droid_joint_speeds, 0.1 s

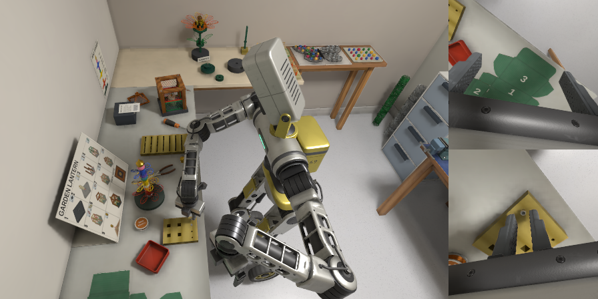R joints 70 -3 -88 75 70 -88 23, 405 91 857, 0 0 -100, -82 57 0, 19. L joints 147 80 -119 109 -72 112 -131, 335 396 1140, 0 0 -100, -33 94 0, 110. Torso joints 426. Base. Camera 432 640 1925, -17 -63 -76, -98 20 5

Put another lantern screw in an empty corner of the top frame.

[-0.03, -0.01, -0.02, -0.03, -0.03, 0.04, -0.02, 0.83, 0.00, 0.00, 0.00, 0.00, 0.00, 0.00, 0.00, 0.00, 0.000, 0.000, 0.000, 0.00]
